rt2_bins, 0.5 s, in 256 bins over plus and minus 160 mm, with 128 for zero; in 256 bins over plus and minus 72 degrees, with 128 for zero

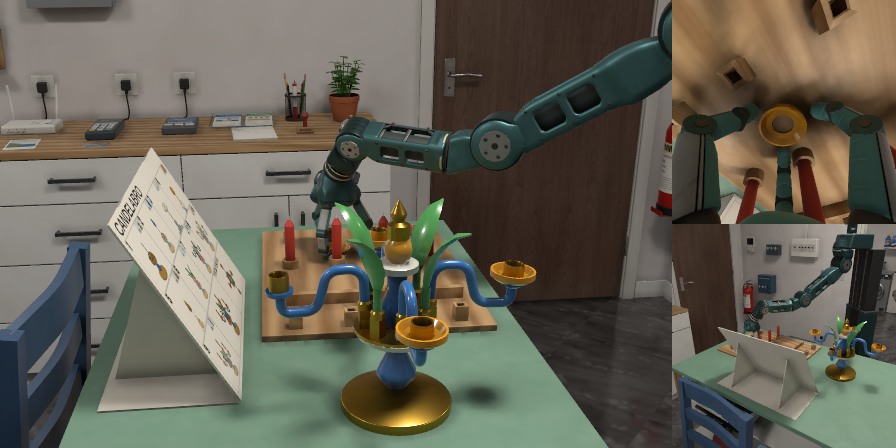R 678 92 27, -1 0 -100, -94 35 1, 70, tips 0 -42 152, 38 22 152, -37 22 152. Base. Camera -153 1280 571, 54 -78 -32, -82 -57 -1

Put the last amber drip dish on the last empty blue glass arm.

0 128 128 128 128 128 128 161 128 133 128 124 126 128 132 125 128 128 128 128
